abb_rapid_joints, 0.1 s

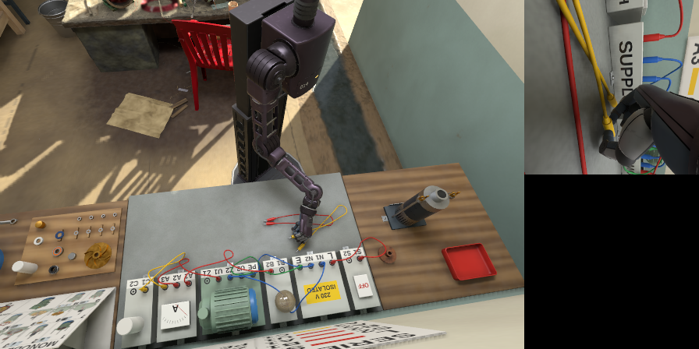R joints 3 5 -4 81 -55 -66 33, 433 -319 8, -19 -65 -74, 90 -41 13, 3, tips 13 25 92, 16 45 92, 5 37 57, -8 34 52, -17 33 47. Torso joints 787. Base. Camera 497 -602 1026, -31 33 -89, 68 73 3
MoveAbsJ [3.3,4.6,-4.1,80.6,-54.5,-66.1,32.7], vmax, fine, tool0;
g_MoveTo 2.9;
Set_thumb [13.2,25.4,91.7];
Set_index [16.0,45.0,92.4];
Set_middle [5.2,36.7,56.8];
Set_ring [-7.9,33.9,51.5];
Set_little [-17.1,32.5,46.6];
Set_torso [787.5];
Set_base [0.0,0.0,0.0];

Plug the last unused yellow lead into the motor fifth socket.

MoveAbsJ [0.5,3.6,-3.6,86.6,-54.6,-69.8,30.1], vmax, fine, tool0;
g_MoveTo 0.0;
Set_thumb [16.2,42.4,78.7];
Set_index [21.0,25.0,74.5];
Set_middle [5.1,36.7,54.7];
Set_ring [-7.9,33.9,50.1];
Set_little [-17.1,32.5,45.6];
Set_base [0.0,-0.1,0.0];
